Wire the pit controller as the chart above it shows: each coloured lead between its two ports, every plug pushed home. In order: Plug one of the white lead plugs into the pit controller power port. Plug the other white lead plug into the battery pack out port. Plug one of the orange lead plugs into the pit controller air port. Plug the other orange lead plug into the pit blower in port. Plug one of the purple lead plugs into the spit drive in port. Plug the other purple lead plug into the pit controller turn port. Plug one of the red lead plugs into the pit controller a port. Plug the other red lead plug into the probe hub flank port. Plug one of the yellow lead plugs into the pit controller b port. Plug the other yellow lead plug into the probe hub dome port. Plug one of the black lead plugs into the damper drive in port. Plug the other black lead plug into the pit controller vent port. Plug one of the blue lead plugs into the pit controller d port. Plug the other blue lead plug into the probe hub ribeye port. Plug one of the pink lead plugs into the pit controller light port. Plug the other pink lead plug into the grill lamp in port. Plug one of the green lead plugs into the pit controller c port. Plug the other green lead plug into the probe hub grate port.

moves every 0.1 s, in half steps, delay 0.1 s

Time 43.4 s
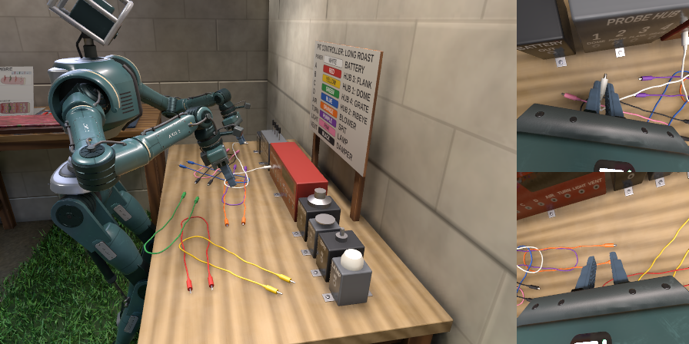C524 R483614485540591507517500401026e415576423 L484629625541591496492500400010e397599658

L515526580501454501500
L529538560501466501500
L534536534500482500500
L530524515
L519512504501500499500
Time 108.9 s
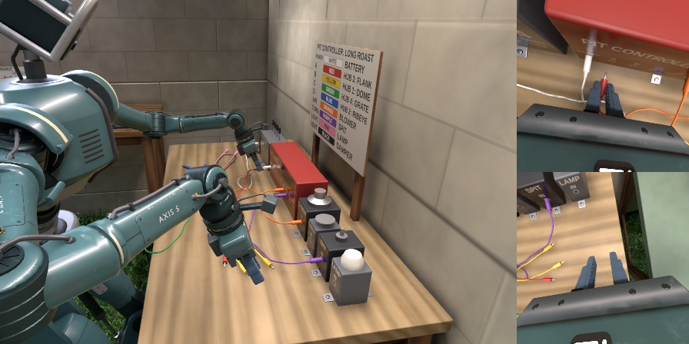C524 R503615384540591508520500402026e439566317 L503636563540592507518499402011e407593559

hold
hold
hold
L500500500
hold
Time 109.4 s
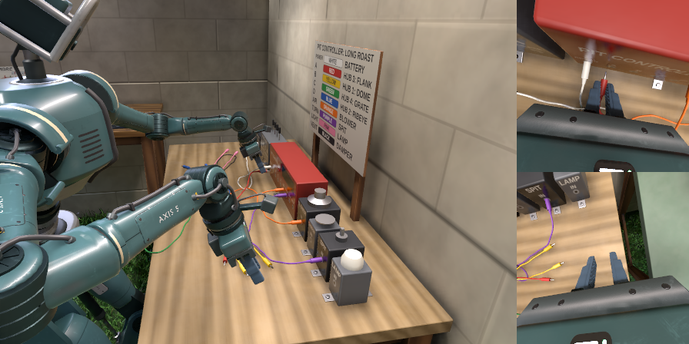C524 R503615384540591508520500402026e439566317 L505637563540591507518500402011e409594558

hold
L505498494500498500500
L508496488500496500500
L510498490
L508498497
L511500502
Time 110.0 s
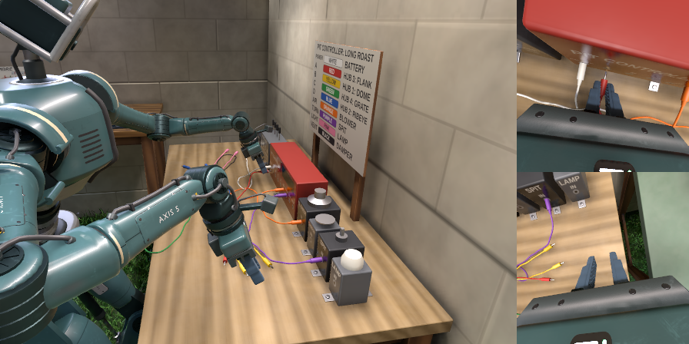C524 R503615384540591508520500402026e439566317 L507637562540591508520500402011e411594557

L516500504
L520500502
L524500504
L526500505501500499500
L526500505
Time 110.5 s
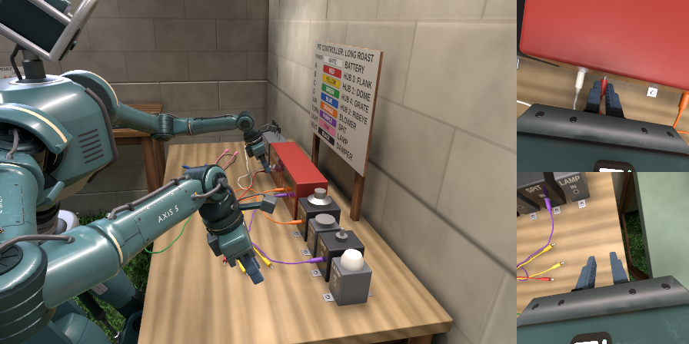C524 R502615384540591508520500402026e439566317 L510637562538592507520500402011e415593555

hold
hold
L506500503
L497500500
hold
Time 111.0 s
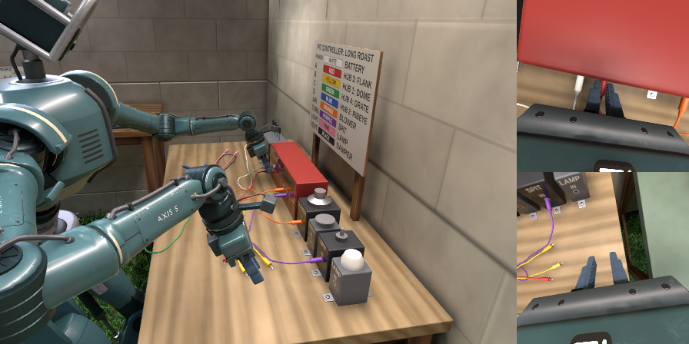C524 R503615384540591508520500402026e439566317 L511637563539592508520500402011e416593554

hold
L499498499
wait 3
L500498500
L503498500500500500515
hold
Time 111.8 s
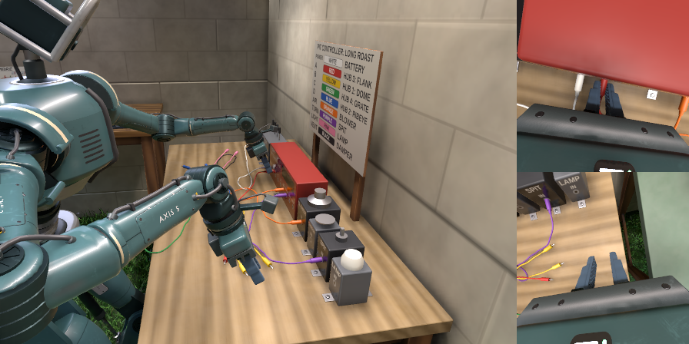C524 R503615384540591508520500402026e439566317 L511637563540591508520500402011e416593554

L501500501
hold
L499498501
L490486496
L480472489500502500500
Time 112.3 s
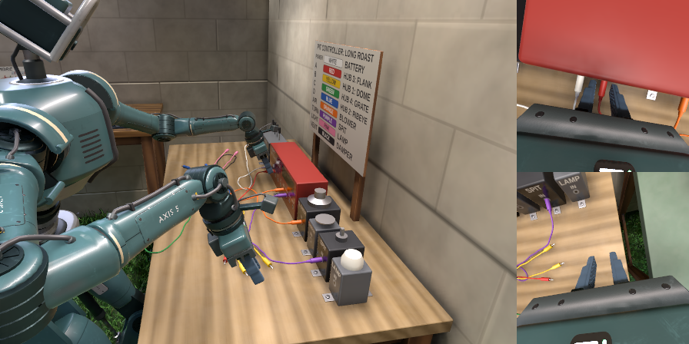C524 R503615384540591508520500402026e439566317 L512636563540591508520500402026e415593555

L471462467500512500500
L466464440500524500500
L466478416500534500500
L473492403500538500500
L476500400499540501500e493504502
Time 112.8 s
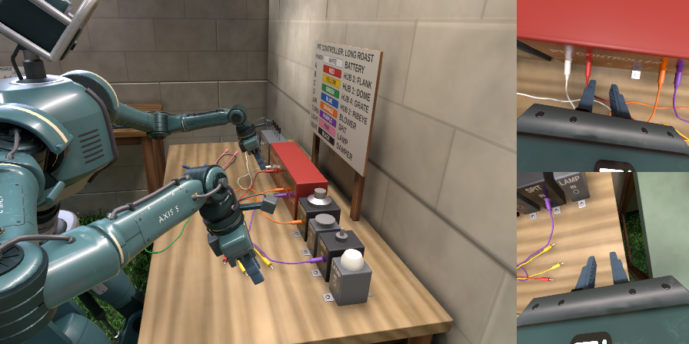C524 R503615384540591508520500402026e439566317 L504628551541591502505500400026e409593558

L476502400499544501500
L477500404500546500500
L479502403500548500500
L479502406499548501500
L480500407499548501500
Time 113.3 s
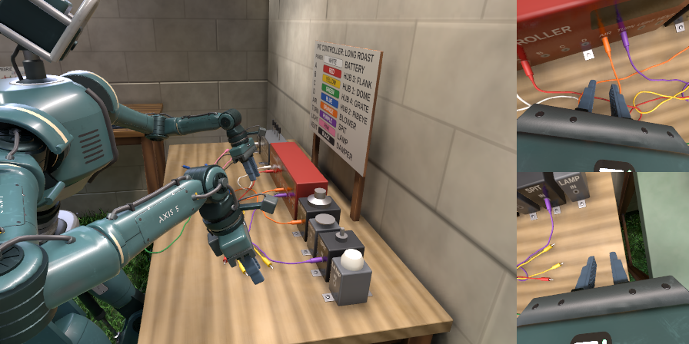C524 R503615384540591508520500402026e439566317 L498629524538591486465501406026e409595557

L482498409499550499500
L482500409499550499500
L480500410500550500500
L480500407500550500500
L482500409500548500500
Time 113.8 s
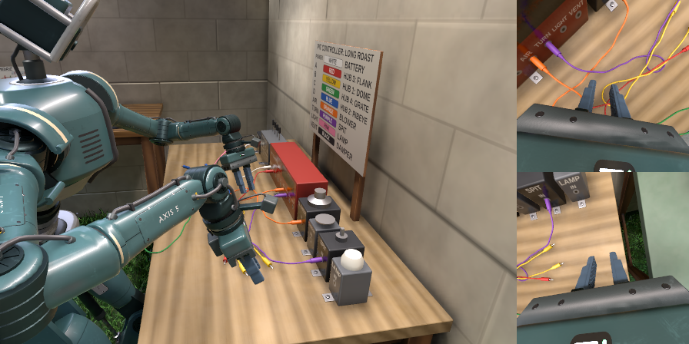C524 R503615384540591508520500402026e439566317 L493629500528591470427500432026e415597552

L483500407500546500500
L483500407500546500500
L483502404500546500500
L482500403500544500500
L480500402500540500500
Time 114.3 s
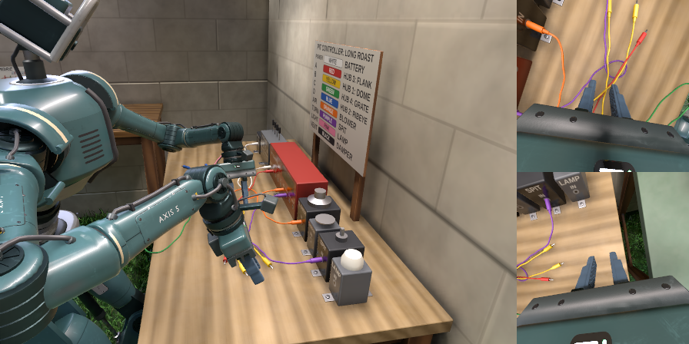C524 R503615384540591508520500402026e439566317 L488629472511591461403500474026e429599538

L480500399500538500500
L480504399500536500500
L482516406500528500500
L482528417500522500500
L484528441
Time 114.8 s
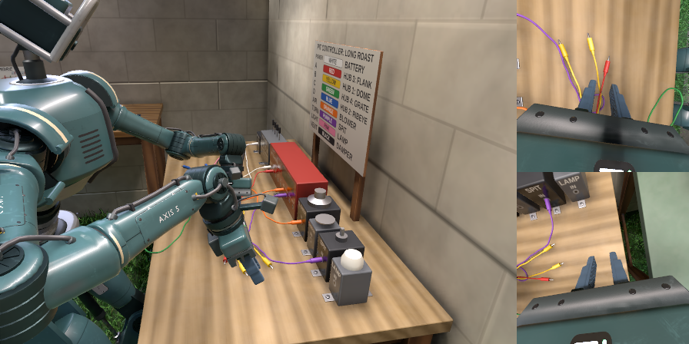C524 R503615384540591508520500402026e439566317 L483631448498592460400500503026e437600524

L491522466499504499500
L497512486
hold
hold
L500500500
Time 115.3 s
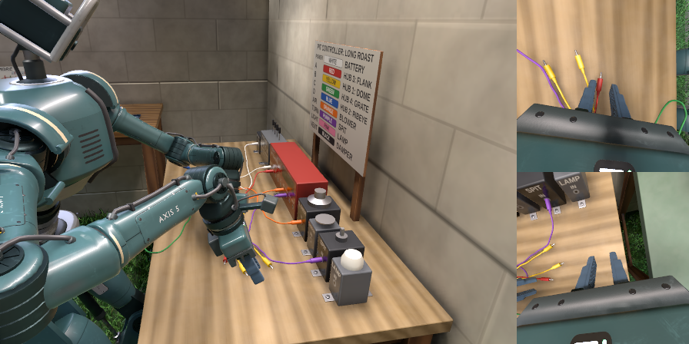C524 R503615384540591508520500402026e439566317 L481636439496591459400500509026e438602518

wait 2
L501510501500498500491
L504520501500496500500
L506528500500494500500
L506532500500494500500
L503532500
L500530500500498500500
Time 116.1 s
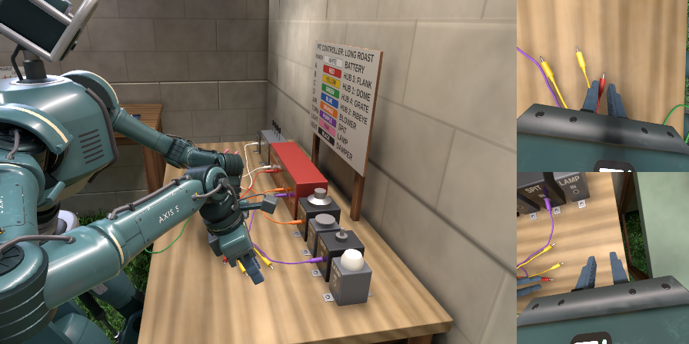C524 R503615384540591508520500402026e439566317 L482641439498591459400500505017e437604518

L500522500
L500512500
L500504500
L500502500
L500500500500500500483
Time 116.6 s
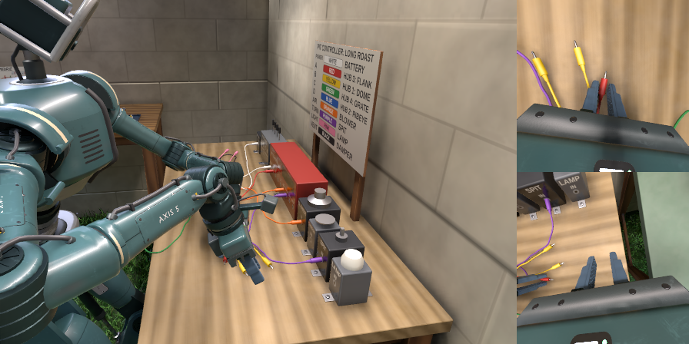C524 R503615384540591508520500402026e439566317 L482646439498591459400500505017e435606518

hold
hold
hold
hold
hold
L500484500
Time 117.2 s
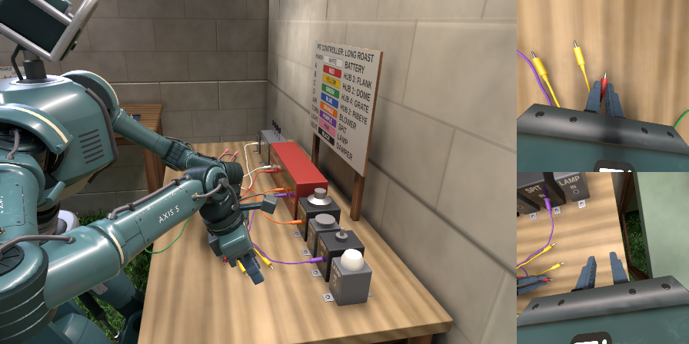C524 R503615384540591508520500402026e439566317 L482646439498591459400500505010e435606518

L501462501
L500434508500494500500
L499418521500486500500
L502438557500478500500
L503472593500474503500
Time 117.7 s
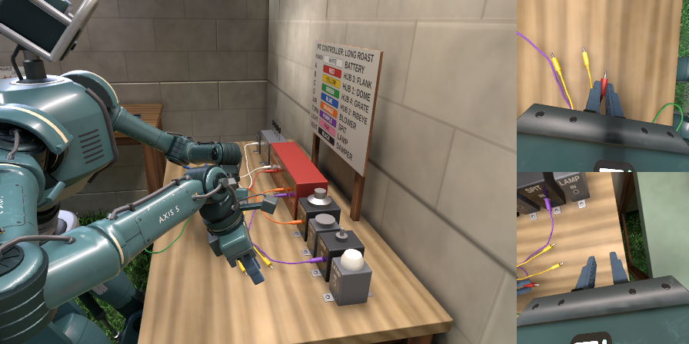C524 R503615384540591508520500402026e439566317 L482631445503591459400501495010e437602523

L503494610500472503500
L505500612500470500500
L506502610500468500500
L503502610500466500500
L505500609500466500500
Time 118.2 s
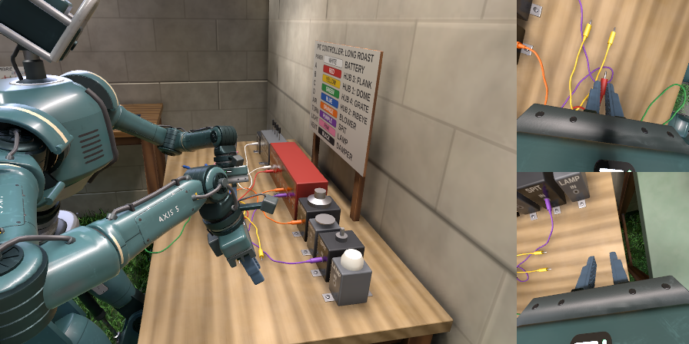C524 R503615384540591508520500402026e439566317 L483630472513591461405500470010e426601540

L505500606501466501500
L505502606500464503500e444478554
L505502606500462500500
L503502607500462500500
L505500606500460500500
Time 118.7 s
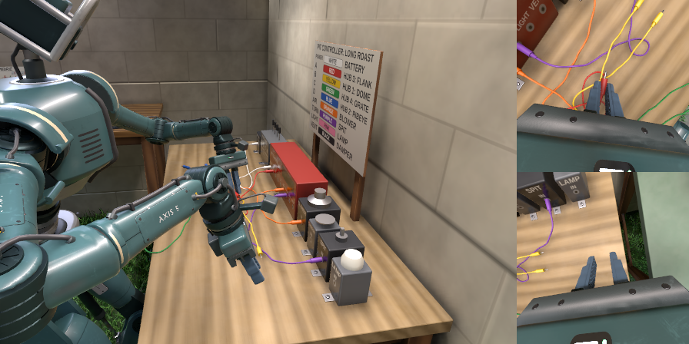C524 R503615384540591508520500402026e439566317 L484630503526591468422500437010e407596557

L506500605500460500500
L503502605501460501500
L505502606501460501500
L505502606500460500500
L506502607500462500500
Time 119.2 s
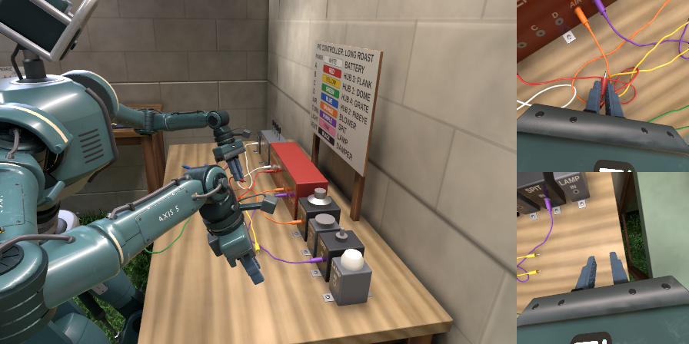C524 R503615384540591508520500402026e439566317 L485630529534591479448500415010e398591564

L506500607500462500500
L506500607501462501500
L506502607503462500500
L506502610501464499500
L508500612500466500500
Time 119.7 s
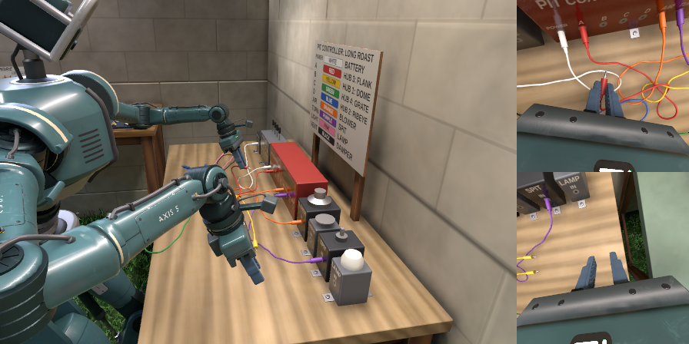C524 R503615384540591508520500402026e439566317 L487630558540591492480500402010e391587567

L508500612500468500500
L509500610500468500500
L509500613501470501500
L512504613501474501500
L525520593503480500500
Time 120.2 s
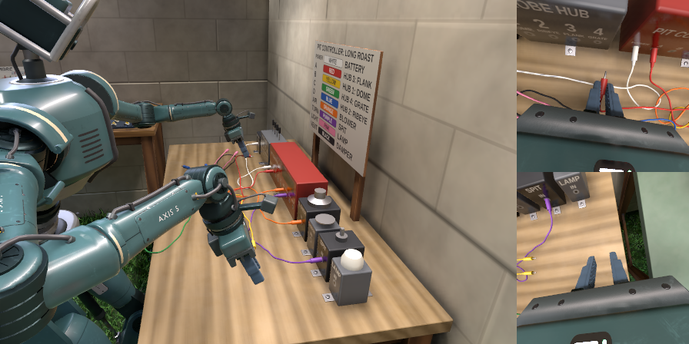C524 R503615384540591508520500402026e439566317 L490630591540592504511499401010e397585566

L537536565503484500500
L538536536
L530524515
L519512504
hold
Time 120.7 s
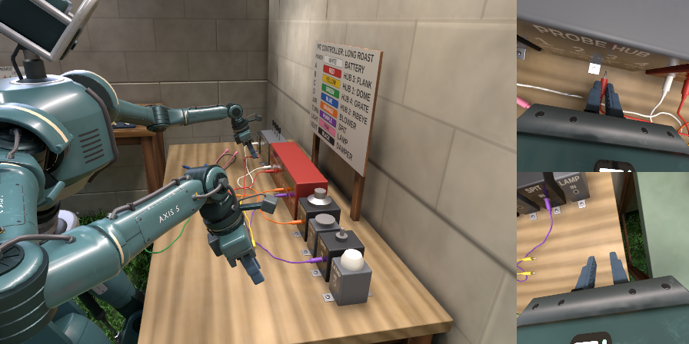C524 R503615384540591508520500402026e439566317 L497637601540592507518500402010e409587562

hold
hold
hold
hold
hold
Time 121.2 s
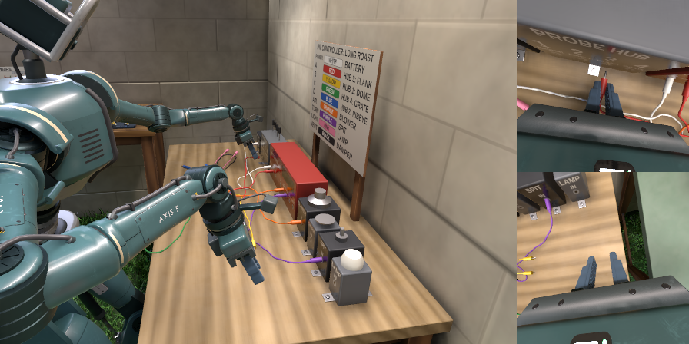C524 R503615384540591508520500402026e439566317 L497637600540591508518500402010e410587561

L503498503503498491500
L506496505504496484500
L507498504501498487500
L509498503
L511500502
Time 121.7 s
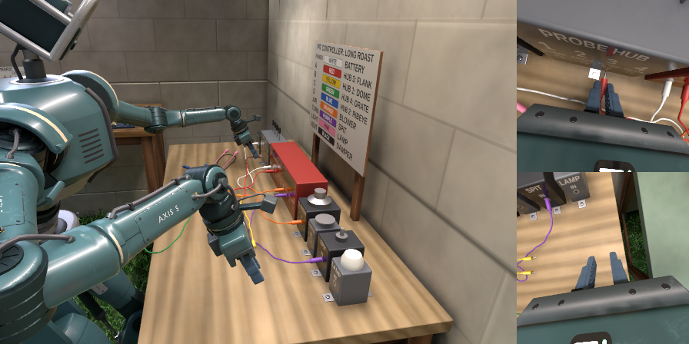C524 R503615384540591508520500402026e439566317 L499637601547588509520500402010e406588562

L516500504
L520500505
L526500505
L527500506
L524500506
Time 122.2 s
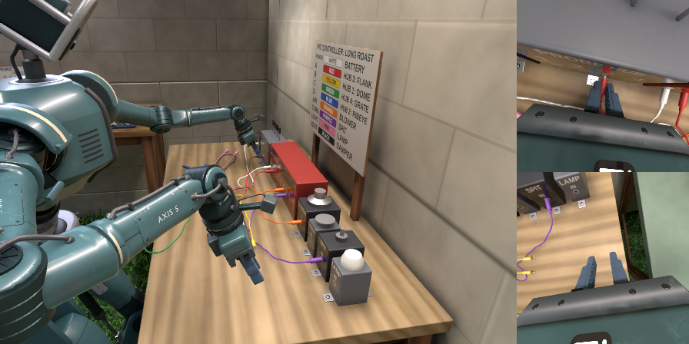C524 R502615384540591508520500402026e439566317 L502637602545589508520499402010e412587560

L523498505
L513498504
L506500503
L497500500
L496500502
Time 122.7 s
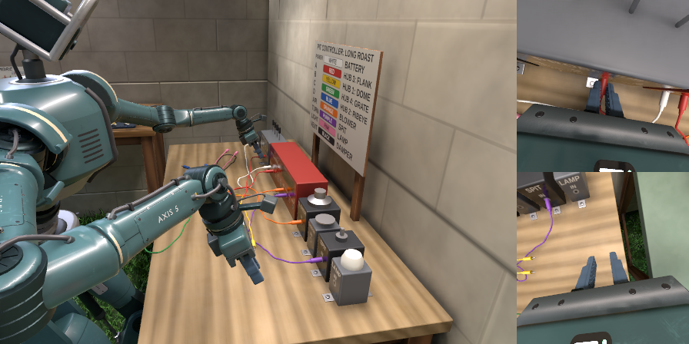C524 R503615384540591508520500402026e439566317 L503637602545589509520500402010e415586558

L497500500501500499500
hold
hold
L500498500
L504498501500500500516
hold
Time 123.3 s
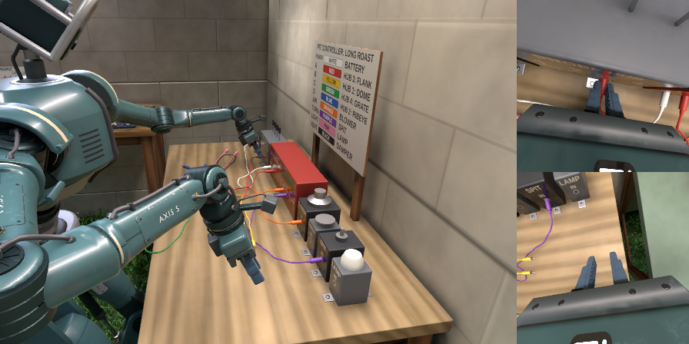C524 R503615384540591508520500402026e439566317 L503637602546588510520500402010e413587559

hold
hold
L499498499
L489486498
L479472491500502500500
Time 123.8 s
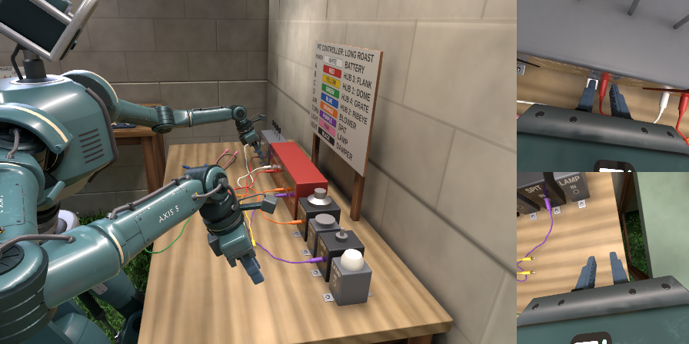C524 R503615384540591508520500402026e439566317 L504636602546588510520500402026e414587559

L473460461499508501500e447494527
L477460429499518501500e443494526
L482474403499524501500e450498518
L487488389499528501500
L491496381499530501500
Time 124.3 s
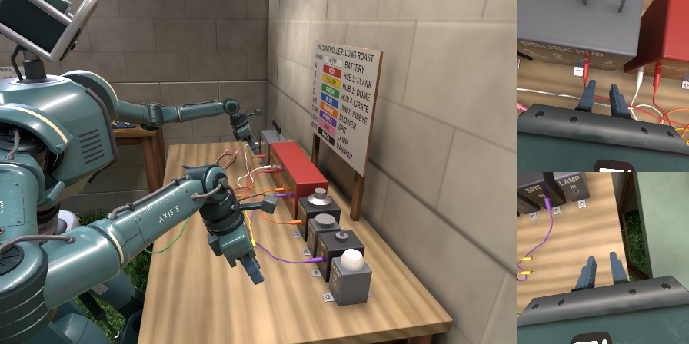C524 R503615384540591508520500402026e439566317 L498628589547588505509500400026e401586565

L494496381499532501500
L494496384499536501500
L492496386499538501500
L494496387499538501500
L495494388499538501500
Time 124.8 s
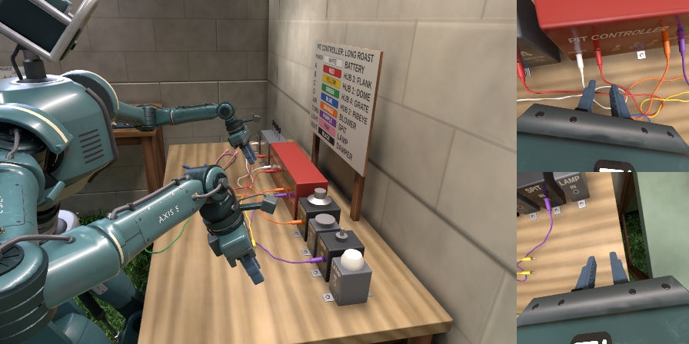C524 R503615384540591508520500402026e439566317 L496627558545589491479500402026e397588565

L495494388500540503500
L494494390501540501500
L495494391501540501500
L495494391501540501500
L495494391499540501500
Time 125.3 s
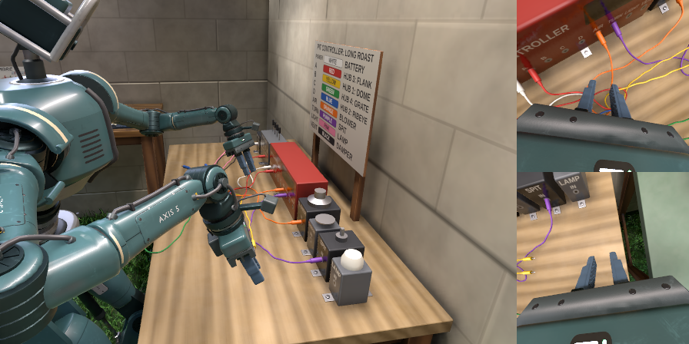C524 R503615384540591508520500402026e439566317 L494625525536590475442501418026e406593560

L495496391499540501500
L497496393501540501500
L497494393501538501500
L497494393501538501500
L495494391500536500500
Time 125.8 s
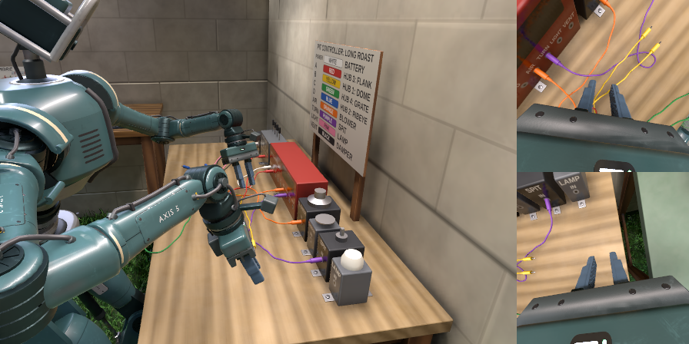C524 R503615384540591508520500402026e439566317 L493624499525590465419500442026e417595552

L497496390500534500500
L495496388503534500500
L495494388503534500500
L497494387500530500500
L495494386500528500500
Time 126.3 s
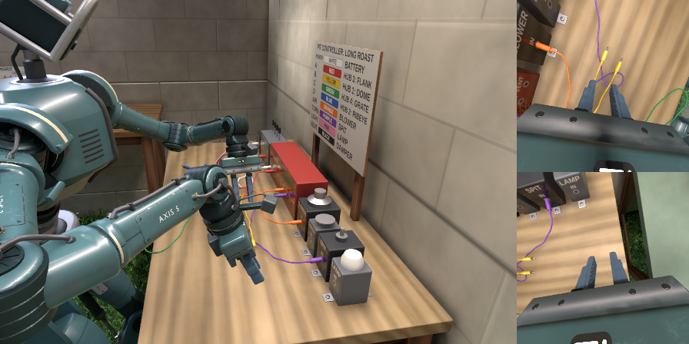C524 R503615384540591508520500402026e439566317 L492623469512591461404500471026e432597537

L494494387500526500500
L494494393500520500500
L496496403501514499500
L496496425501508499500
L497498453
